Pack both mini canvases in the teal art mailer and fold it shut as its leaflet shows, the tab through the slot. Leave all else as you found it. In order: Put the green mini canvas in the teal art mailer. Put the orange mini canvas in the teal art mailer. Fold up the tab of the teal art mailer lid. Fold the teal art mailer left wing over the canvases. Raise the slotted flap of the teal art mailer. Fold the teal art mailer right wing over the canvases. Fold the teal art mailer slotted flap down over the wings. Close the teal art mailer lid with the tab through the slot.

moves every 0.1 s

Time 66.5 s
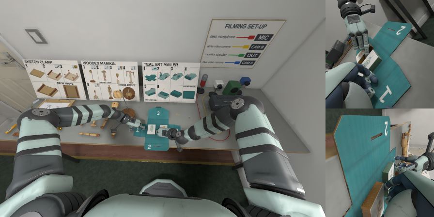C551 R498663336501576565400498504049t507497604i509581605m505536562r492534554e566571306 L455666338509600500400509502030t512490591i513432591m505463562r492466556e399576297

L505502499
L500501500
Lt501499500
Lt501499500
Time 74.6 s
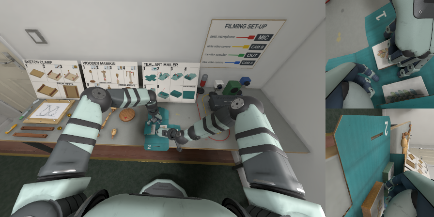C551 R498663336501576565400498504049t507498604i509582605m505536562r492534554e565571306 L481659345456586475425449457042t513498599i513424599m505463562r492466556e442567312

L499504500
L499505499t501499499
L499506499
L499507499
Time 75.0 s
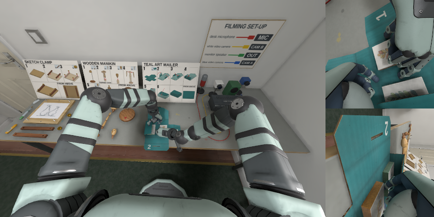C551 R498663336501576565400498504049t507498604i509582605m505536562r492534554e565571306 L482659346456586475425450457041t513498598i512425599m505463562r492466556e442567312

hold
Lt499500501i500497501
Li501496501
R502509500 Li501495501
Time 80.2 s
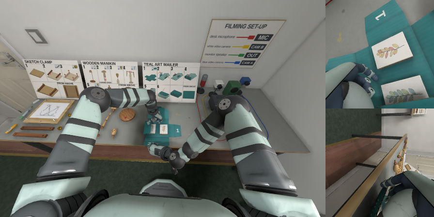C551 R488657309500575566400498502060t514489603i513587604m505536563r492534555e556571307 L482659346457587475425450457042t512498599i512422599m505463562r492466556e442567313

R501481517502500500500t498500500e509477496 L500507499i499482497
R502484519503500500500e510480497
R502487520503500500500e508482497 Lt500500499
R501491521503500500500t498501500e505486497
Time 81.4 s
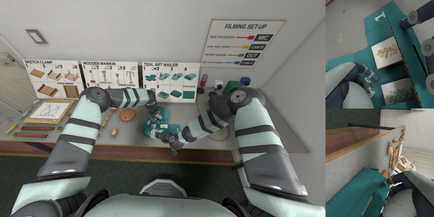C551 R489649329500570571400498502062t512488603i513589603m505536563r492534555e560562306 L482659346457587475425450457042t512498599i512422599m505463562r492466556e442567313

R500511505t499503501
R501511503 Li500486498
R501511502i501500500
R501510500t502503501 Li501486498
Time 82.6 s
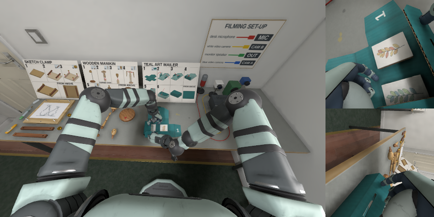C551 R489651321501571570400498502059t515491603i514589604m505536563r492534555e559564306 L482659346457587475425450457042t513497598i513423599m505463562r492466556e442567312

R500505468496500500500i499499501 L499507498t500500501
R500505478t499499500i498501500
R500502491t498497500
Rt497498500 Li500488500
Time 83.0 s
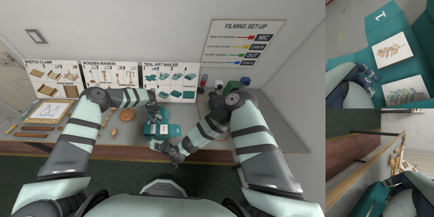C551 R488652314501573568400499503060t515490603i513589604m505536563r492534555e558565306 L482659346457587475425450457042t513498599i513423599m505463562r492466556e442567312

Rt498499500
R502502500499499501500t498507501i500499500
R512502500495499501500t499510499i500495501e517494497
R524501500492500501500t500512494i500493500e530490494 Lt500500499
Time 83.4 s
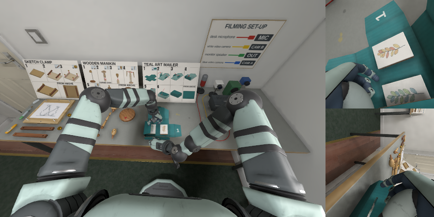C551 R490652314499575566400498502053t513496604i513586604m505536563r492534555e561565306 L482659346457587475424451457042t513498599i513423600m505463562r492466556e442567312

R537501499488500501500t500511489i500491496 L499508497
R544501498484499502500t500510488i500490491 Li499488499
R547501499483499502500t500504494i500490488
R547502500483500502500t500503496i500496494 L498507497
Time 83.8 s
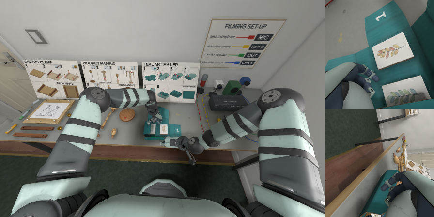C551 R510652313497588547400496501032t513509592i513571594m505536563r492534555e578558300 L482659346457587475425451457042t513498598i512424600m505463562r492466556e441567312

R542503505483500502500i500497495
R536504514483499502500t500502499i500499500m500500499
R524506528483499502500t500505500i500495500m500500498r500500498
R513508540484499502500t499500500i500501500m500501500r499500500 Lt500499500
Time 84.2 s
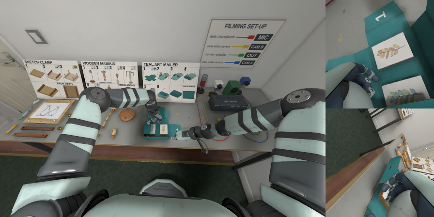C551 R523654321494597524400493502027t513512591i513568593m505536561r492534555e587553294 L481659346457587475425450457042t512498598i512424600m505463562r492466556e441567312

R505510546485499501500t500499500i500500498m500500501r500500501
R502511547486499501500r500500501
R501512543487499502500 L498508497
R502513536490499502500 Lt500499501i501487499
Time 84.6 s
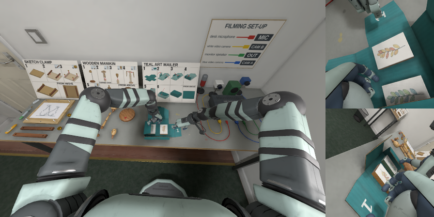C551 R525658338491600504400491502029t513511591i513569591m505536563r492534556e581560299 L482659346457587476425451457042t513498598i512424600m505463562r492466556e441567312

R501516525494499501500 L498507497
R500518515 Li501487498
R500512506
R500505502 Li500487498
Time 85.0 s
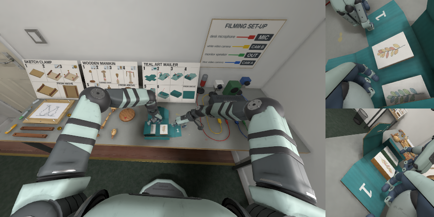C551 R525664344491600500400491502029t513511591i513569591m505536563r492534556e577569302 L482659346457587475425451457041t513497599i513423599m505463562r492466556e441567312

hold
Lt499500499i500488499
hold
L499507497
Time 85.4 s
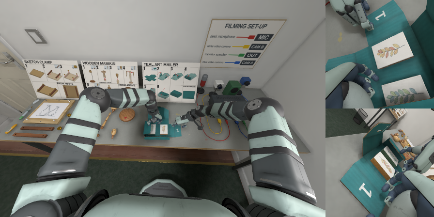C551 R525664344491600501400491502029t513511591i513569591m505536563r492534556e577569302 L482659346457587475425450457042t512498598i513423599m505463562r492466556e441567312

hold
R499500500 Li500488500
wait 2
Li500488500
hold
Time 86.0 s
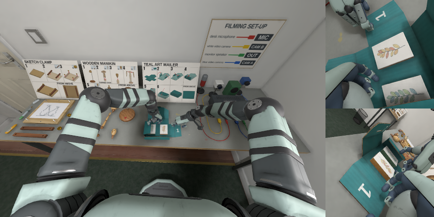C551 R525663344491600501400491502029t513511591i513569591m505536563r492534556e577569302 L482659346457587475425451457042t512498598i512424599m505463562r492466556e441567312

R500502501 L498508497t501500500
R500504503500499500500
R500505503500498500500 L498507497
R500505502
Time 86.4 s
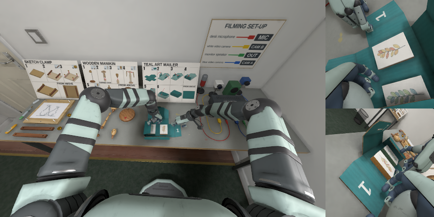C551 R525664345491600501400491501029t513511591i513569591m505536563r492534556e576570303 L482659346457587476425451457042t512498598i512424599m505463562r492466556e441567312

R500505501
R500504500 Lt500500501
R500501499
hold
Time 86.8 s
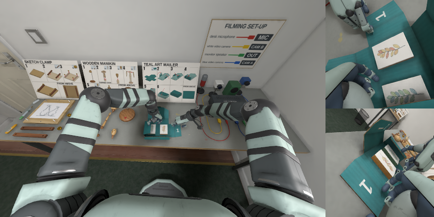C551 R525665345491600501400491500029t513511591i513569591m505536563r492534556e576571303 L482659346457587476425451457042t512498599i512424600m505463562r492466556e441567312

L498508497
hold
hold
Lt501499499
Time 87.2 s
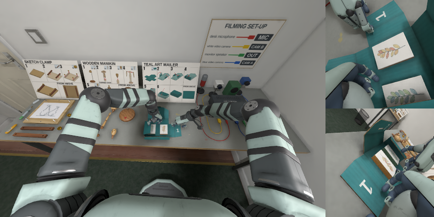C551 R525665345491600501400491500029t513510591i513569591m505536563r492534556e576571303 L482659346457587476425451457042t512498599i513424600m505463562r492466556e441567312

Li501487498
R498501500
R496501500
R495501500t499499500 Li500487499
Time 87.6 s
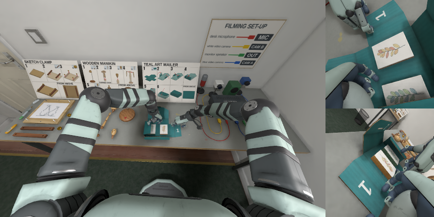C551 R524665345491600501400491500029t513510591i513569591m505536563r492534556e575571303 L482659346457587475425451457041t513497598i513424599m505463562r492466556e441567312

R495502500
R495502499
R495502499
R495502499t501501500 Lt499500500
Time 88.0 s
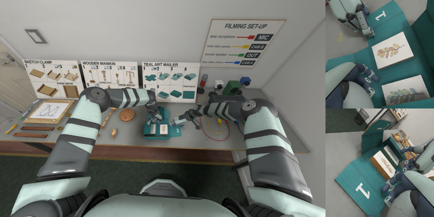C551 R522665345491600501400491500030t512509591i513569591m505536563r492534556e574571303 L482659346457587475425451457041t513497598i513423599m505463562r492466556e441567312

R495502500 Li500488500
R500501500
hold
R500502499 Li500487500
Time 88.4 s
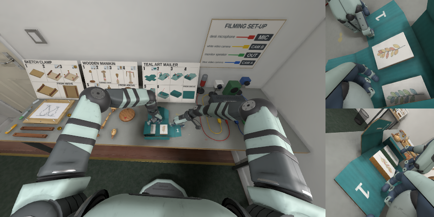C551 R522665345491600501400491500030t513510591i513569591m505536563r492534556e574571303 L482659346457587475425451457041t512498598i513424599m505463562r492466556e441567312

L498507497
hold
hold
R499503499 Lt500500501
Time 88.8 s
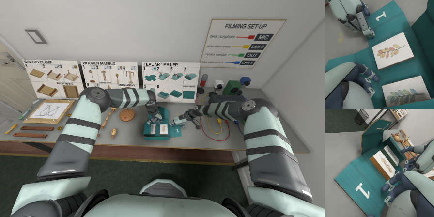C551 R522665345491600501400491500030t513510591i513569591m505536563r492534556e574571303 L482659346457587476425451457042t512498598i512424600m505463562r492466556e441567312

R499504499
R497504499
R496503499 Lt501500500
R496502499
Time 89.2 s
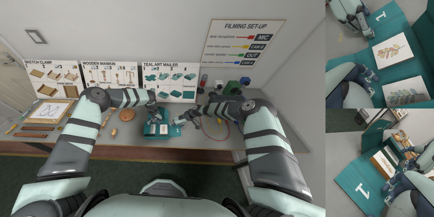C551 R522665345491600501400491500030t513510591i513569591m505536563r492534556e574571304 L481659346457587476425451457042t512498599i512424600m505463562r492466556e441567312

R496500499t500501499 Li501486499
R496498499
R496496500
R496493500t501502499 Lt500499499i500486498
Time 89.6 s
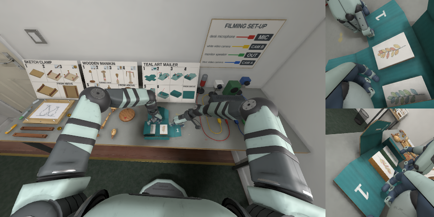C551 R521664345491600500400491500031t513509591i513569591m505536563r492534556e574570303 L481659346457587475425451457042t513498599i513424600m505463562r492466556e441567312

R495492500 Li500485498
R494492499
R493492499t500503499 L498507497
R491491499
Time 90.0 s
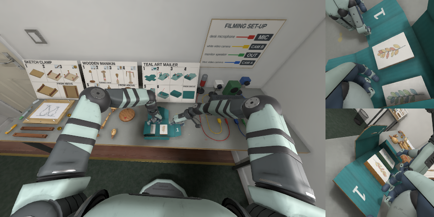C551 R520660345491600501400491500031t513509591i513569591m505536563r492534556e574567303 L481659346457587475425450457041t513498598i513424599m505463562r492466556e441567312

R490491499
R488492499t500504498
R488494500
R488496500
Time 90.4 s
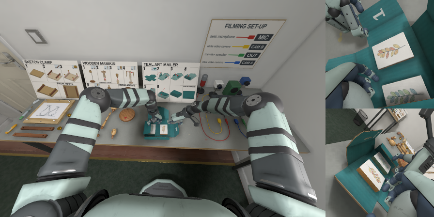C551 R517656345491600501400491500028t513512590i513569591m505536563r492534556e573564303 L481659346457587475425450457041t513497598i513423599m505463562r492466556e441567312

R488497500
R489499500 Lt500500501
R490501500
R494502500t500499500
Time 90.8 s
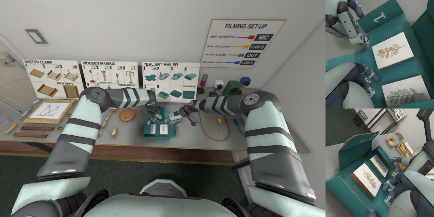C551 R513655345491600500400491500027t513513590i513569591m505536563r492534556e571564304 L482659346457587475425450457042t512498599i513423599m505463562r492466556e442567312

Rt500498500
Rt500497500
R500501500
hold
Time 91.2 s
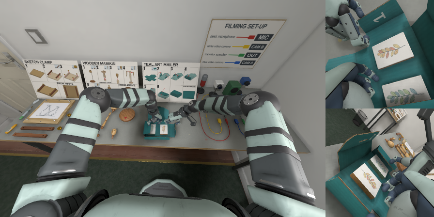C551 R513655345491600500400491500029t513511590i513569591m505536563r492534556e571564304 L482659346457587475425451457042t512498599i513423599m505463562r492466556e441567312

R501501500
R506503500t500499500 Lt500500499
R510504500
R512506500
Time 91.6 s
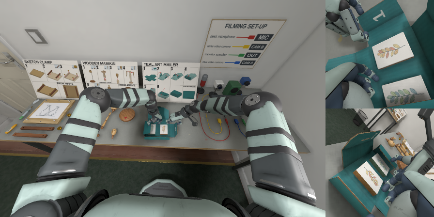C551 R516656345491600501400491500030t513510591i513569591m505536563r492534556e572564303 L482659346457587475425451457042t513498598i513423599m505463562r492466556e442567312

R513505500
R515502500
R514499500
R508499499
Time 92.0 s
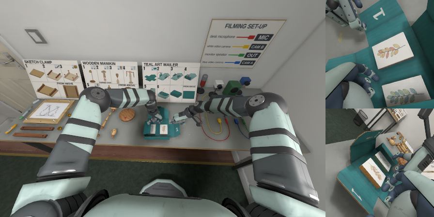C551 R521656345491600501400491500030t513510591i513569591m505536563r492534556e575564302 L482659346457587475425451457042t513498598i513423599m505463562r492466556e441567312

Lt500500501
R500501500
hold
R500501499501500500500t500498501i500502501
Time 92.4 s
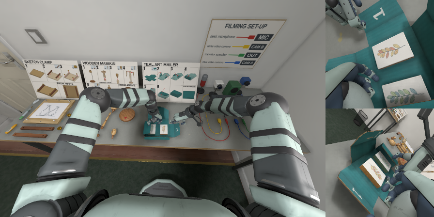C551 R522656345491600501400491500030t513510591i513569591m505536563r492534556e575564302 L482659346457587475425451457042t512498599i513423599m505463562r492466556e441567312

R499503493505501500500t501495504i500505505
R499504487510501501500t500494507i500505507 Lt501499500
R499505483514502502500i500505506 Li499486499
R498505482516502502500
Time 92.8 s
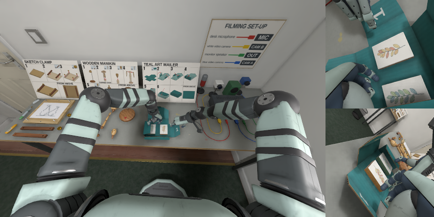C551 R521657341489599513401489500039t513504597i513575598m505536563r492534556e578561300 L482659346457587475425451457042t513498599i513423599m505463562r492466556e442567312

R498507480516502502500t500498501e515498493
R498506481516502502500t500499501e516503493
R498506482515502502500 Lt500500499
R497505485513501501500
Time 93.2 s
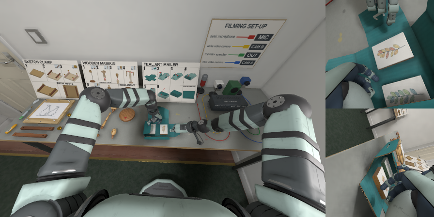C551 R520659333487591538401486500041t513503599i513576599m505536563r492534556e584561298 L482659346457587475425451457042t513498598i512424599m505463562r492466556e441567312

R490501491508501500500
R482497497503500498500
R476495500500500497500 Li500486499
R475495500500500496500
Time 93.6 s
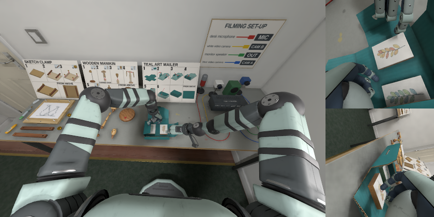C551 R514658332489590543401488500041t513502599i513576599m505536563r492534556e581561300 L482659346457587475425450457042t513498598i512424599m505463562r492466556e441567312

R480494499500500497500
R484492500
R486492500t499500500
R485493500 Lt500499501
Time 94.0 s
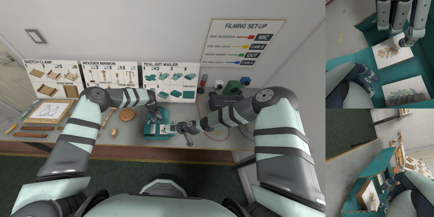C551 R506654332492590543400491500042t513501599i513576599m505536563r492534556e575557301 L482659346457587475425451457042t513498598i512424599m505463562r492466556e441567312

R484494500
R483495500
R484496500t500502499
R485497500
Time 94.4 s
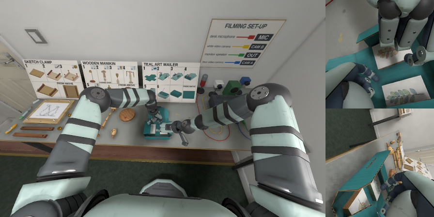C551 R500651332492590543400491500042t512502598i513576599m505536563r492534556e570555302 L482659346457587475425451457041t513497599i512424599m505463562r492466556e442567312

R486497500 Li500486499
R487497500t501501500 Lt499500500
R491499500 Lt499500499
R495501500
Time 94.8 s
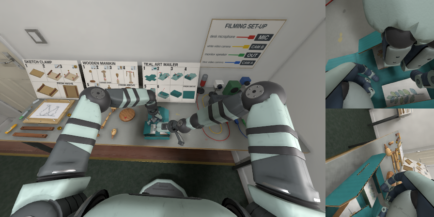C551 R495650332492590543400491500041t512503598i513576599m505536563r492534556e566554303 L482659346457587475425451457042t512498598i512423599m505463562r492466556e442567312

R497505500
R497508500
R498509500t501500501e501508502
R499508500
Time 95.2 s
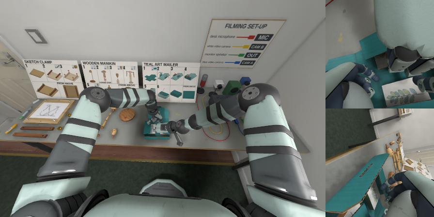C551 R494652332492590543400491500040t512503598i513576599m505536563r492534556e565557304 L482659346457587475425451457042t512498598i513423599m505463562r492466556e442567312

R500505500
R500503500 Lt501500500i501487498
Rt501499500
Rt500499500 Lt501500501
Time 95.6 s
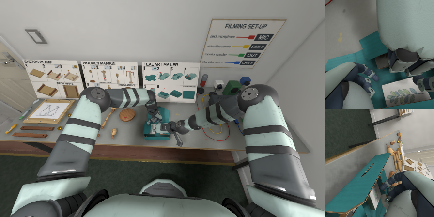C551 R494653332492590543400491500041t513503599i513576599m505536563r492534556e565558304 L482659346457587475425451457042t513498598i513423599m505463562r492466556e442567312

Li500487499
hold
hold
hold
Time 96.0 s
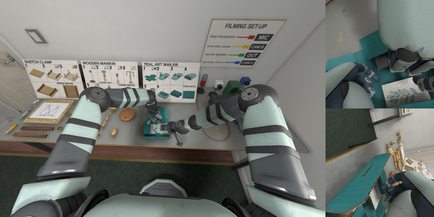C551 R494653332492590543400491500041t513502599i513576599m505536563r492534556e565558304 L482659346457587475425450457042t513498599i513423599m505463562r492466556e442567312

L502500500503499495500t500504503i500483502
Rt500499499 L505493502507499488500t500507506i501482503
L504492502509500484500t499508504
L502493500509502484500t502505501i501497500
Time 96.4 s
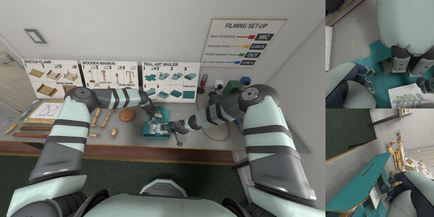C551 R494653332492590543400491500042t513502598i513576599m505536563r492534556e565557303 L484657346473595484418469453060t512506604i514405601m505463562r492466556e431566310

L502493499509503484500t503504499i500505502
L502494498508504484500t503503499i499505502
Rt500500501 L502494497508505484500
L502495497508507484500
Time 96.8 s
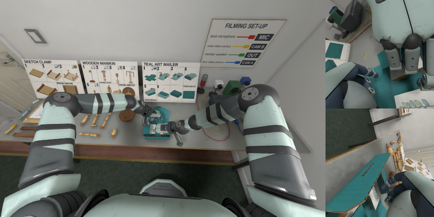C551 R494653332492590543400491500042t512501598i513576599m505536563r492534556e565557303 L485654347492600496411491455061t515510603i513410603m505463562r492466556e417568306

Rt501501501 L503495496507509485500t501499500
L503496495505511487500t499498500
L503498494503513491500
L503500493501516495500t499498500
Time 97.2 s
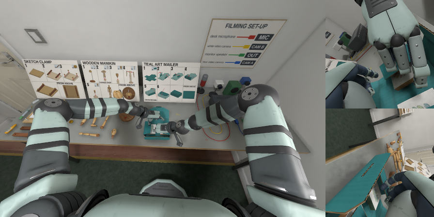C551 R494653332492590543400491500041t513502599i513576599m505536563r492534556e566558303 L487652345511599503405511473059t515509603i513411604m505463562r492466556e409571303

L503501493500517499500t499498500e505502503
L503502493500516501500t499498501e510498505
L503503492499515504500t500498500e514494507
L503503493499514506500t501499500
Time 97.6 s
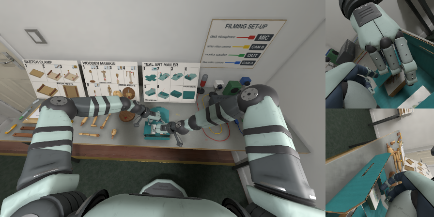C551 R494654332492590543400491500041t513502599i513576599m505536563r492534556e565558303 L488653342508600500400508495057t514507603i513411604m505463562r492466556e413571304

L503504496500509507500t501499500
Rt500500499 L502504498500503506500
R500501499 L501503498500500504500t499499500
hold
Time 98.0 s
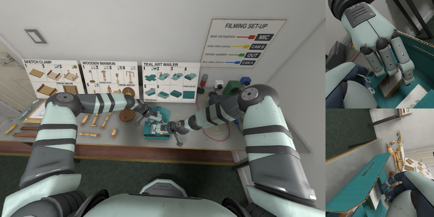C551 R494653332492590543400491500041t512503598i513576599m505536563r492534556e565558303 L488654341501600500400501501057t514506603i513411604m505463562r492466556e418569306

hold
Lt499500500
hold
Rt501499501
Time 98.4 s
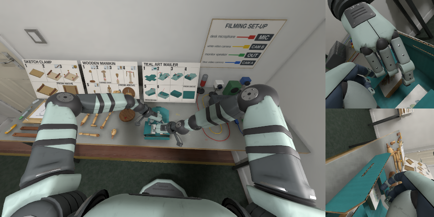C551 R494653332492590543400491500041t512503598i513576599m505536563r492534556e565558303 L488654341501600500400501500057t514507603i513411604m505463562r492466556e418569307

R500501498 L501501498
hold
hold
hold
R501491497501500500500t502499502i500502502
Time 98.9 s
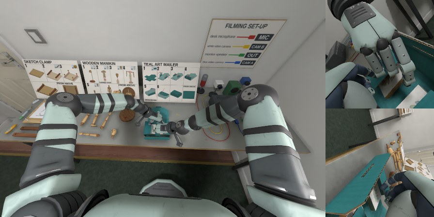C551 R494653331492590543400491500042t512502599i513576599m505536563r492534556e565558303 L488654341501600500400501500057t513507603i513411604m505463562r492466556e418569307

R500482494503500499500t502495505i500505506
R497480491508500499500t503493505i500507505
R494484487513501498500t502492503i500508502 L500501499i500501500
R493488484516501497500t499494500i500506499
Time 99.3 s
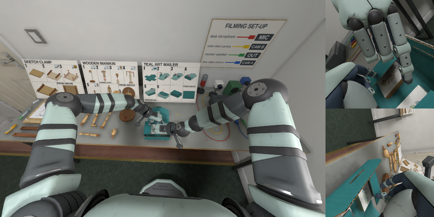C551 R492646328494585552400493500054t515494604i512585605m505536563r492534556e564551302 L488654341501600500400501500057t513507603i513410604m505463562r492466556e418569307

R493490482517501496500t497496499
R494492473514501496500
R495496466509500497500
R497507470t500499500
